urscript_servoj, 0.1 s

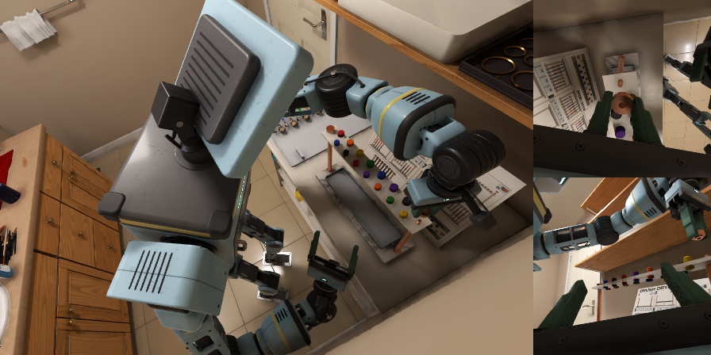R joints 18 29 -35 103 -9 58 -142, 356 -75 195, 18 71 68, 93 -35 13, 99. L joints 121 -2 -90 53 101 -99 160, 549 -25 320, 0 1 -100, -97 -23 0, 26. Torso joints 476. Base. Camera 339 -306 906, -24 51 -82, 97 14 -20
servoj([0.3219, 0.4993, -0.6161, 1.7979, -0.1535, 1.0104, -2.4806]) # right
rq_move(24) # right
servoj([2.1161, -0.0408, -1.5639, 0.9274, 1.7686, -1.7294, 2.7872]) # left
rq_move(195) # left
set_torso([0.476])
set_base([0.000, 0.000, 0.0000])

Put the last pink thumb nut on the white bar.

servoj([2.0805, -0.0383, -1.5675, 0.9430, 1.7494, -1.6940, 2.8104]) # left
rq_move(255) # left
